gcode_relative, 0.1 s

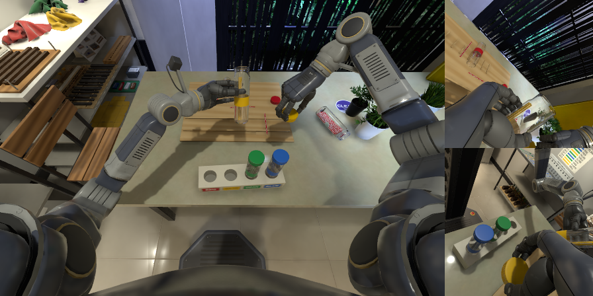R 494 -221 262, 0 0 -100, -42 91 0, 43, tips 15 13 124, 24 69 125, 6 73 125, -10 43 56, -22 41 51. L 541 -54 324, 6 -100 0, -92 -5 39, 41, tips 14 -18 124, 21 -74 125, 4 -74 126, -13 -74 121, -26 -70 109. Base. Head 0 57. Camera 102 0 668, 54 0 -84, 0 -100 0

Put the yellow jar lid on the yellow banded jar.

T1 G91 G1 X0.0 Y0.0 Z0.0 A0.0 B0.0 C0.0 S27.9
T2 G91 G1 X0.0 Y0.0 Z0.0 A0.0 B0.0 C0.0 S26.2
M100 (base) -23.7 5.7 -0.1
